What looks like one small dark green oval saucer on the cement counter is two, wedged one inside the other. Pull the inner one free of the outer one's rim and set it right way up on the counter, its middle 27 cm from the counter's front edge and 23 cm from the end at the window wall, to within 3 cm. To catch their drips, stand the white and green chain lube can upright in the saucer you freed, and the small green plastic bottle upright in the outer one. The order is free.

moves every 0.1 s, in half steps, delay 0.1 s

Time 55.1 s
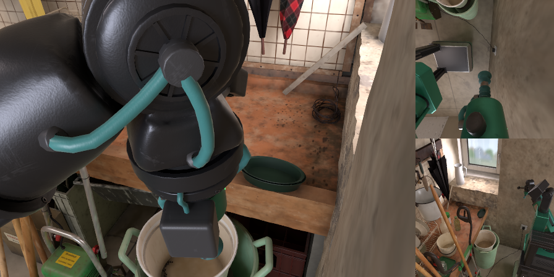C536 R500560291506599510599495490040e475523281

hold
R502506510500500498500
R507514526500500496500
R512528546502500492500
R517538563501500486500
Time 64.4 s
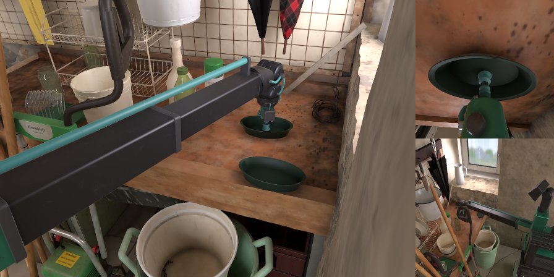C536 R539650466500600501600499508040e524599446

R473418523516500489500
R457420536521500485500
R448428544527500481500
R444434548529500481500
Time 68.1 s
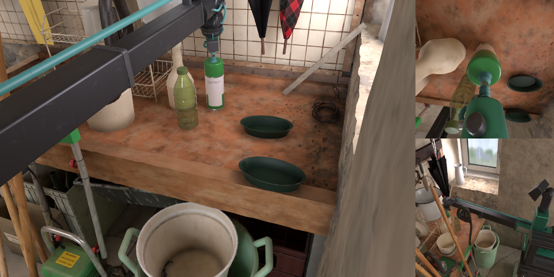C536 R500610508500599512600499508000e489564480

R522450443
R533454425
R538460412498500500500
R544464408
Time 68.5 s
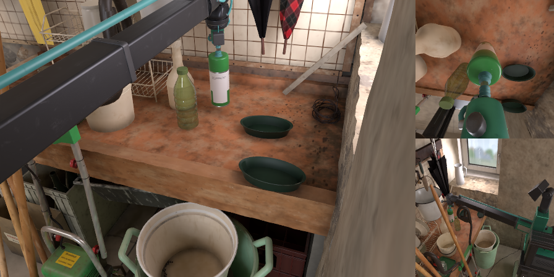C536 R507600492500599511600499508000e494554465

R548468414
R559476415
R567484419498500500500
R575492431
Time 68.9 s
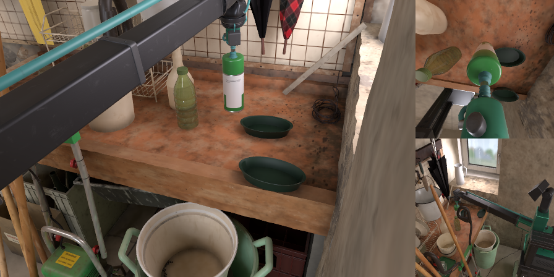C536 R519595475500599511600499508000e505550449

R582500441
R584508460
R577514479
R554520492
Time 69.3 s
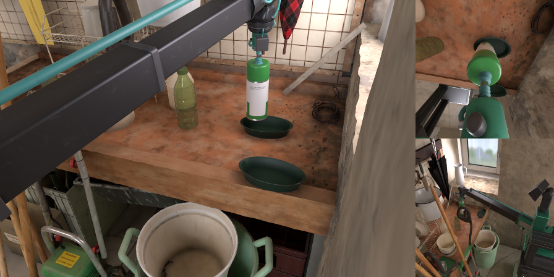C536 R536597466500599510600499508000e520551441

R530524495
R510514498
hold
hold
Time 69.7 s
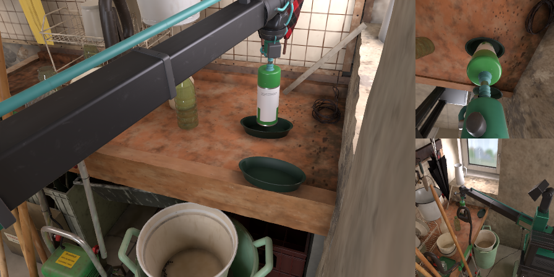C536 R540601465500599510600499508000e524554441

hold
hold
hold
R500496498
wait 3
R500510500
R498524500
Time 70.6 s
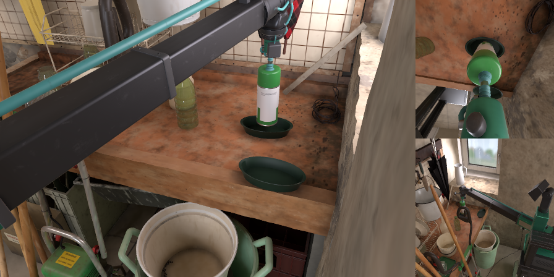C536 R540601465500599510600499508000e524555441

R498530500
R500530500
R500526500
R500522500
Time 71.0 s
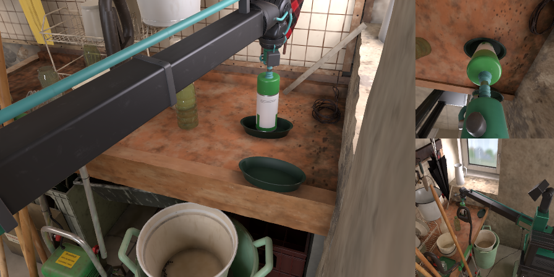C536 R540607465500599510600499508000e524560441

R500514500
R500508500
R500504500
hold
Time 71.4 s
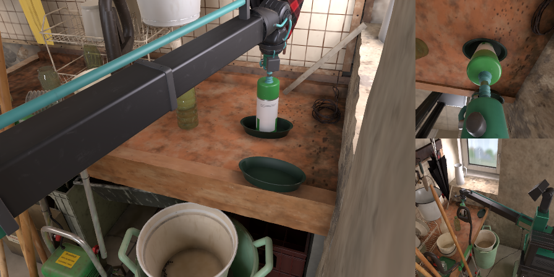C536 R540610465500599510600499508000e524563441

hold
R498504500498500500530
hold
hold
hold
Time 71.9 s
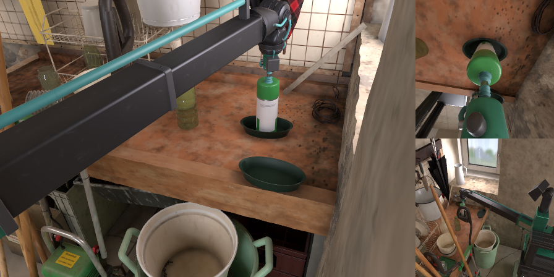C536 R539610465500600509600499508040e524563441

hold
hold
R500490498
R500474500
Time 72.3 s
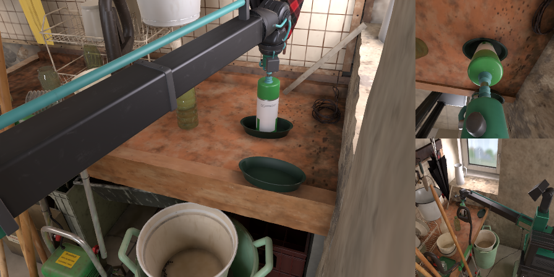C536 R539610465500600509600499508040e524563441

R484460501504500498500
R460456506508500492500
R432462507513500487500
R412470512517500483500
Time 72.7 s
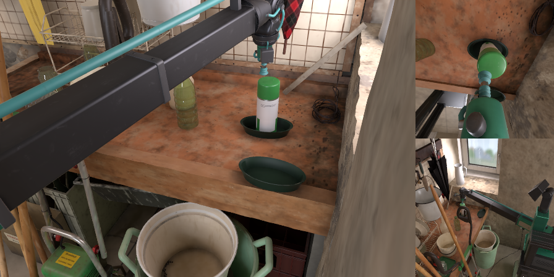C536 R532602466505599515600494507040e514556439

R400474512521500483500
R398476512523500485500
R396476512526500489500
R396476512522500495500
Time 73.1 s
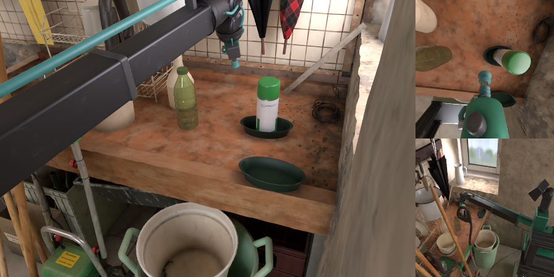C536 R513598469515595528598483506040e495554435

R396478512516498501500
R397478514510498508500
R403480514506498510500
R408480512502498508500
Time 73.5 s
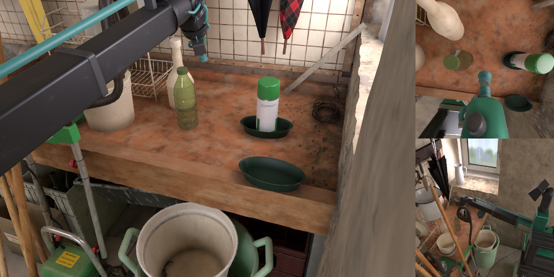C536 R489592472512591539599485505040e471551431

R420482509502498506500
R442486506502498506500
R468492503
R488498500
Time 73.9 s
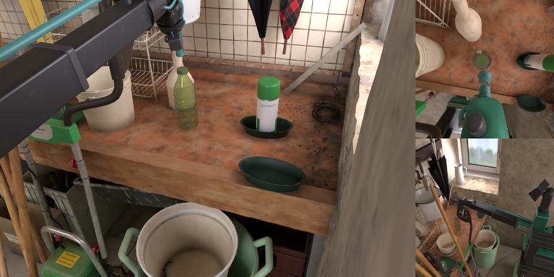C536 R477589473509591540599488506040e462549432

hold
hold
hold
hold
R500502502494500502500
